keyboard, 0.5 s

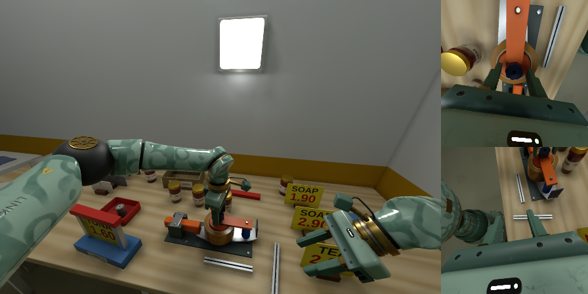R 195 369 212, -69 71 14, 18 -1 98, 50. L -4 433 379, 1 100 0, -34 0 -94, 50. Base. Camera 1358, 0 42 91, 100 0 0

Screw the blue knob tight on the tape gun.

L> r1 w1 k1 q60
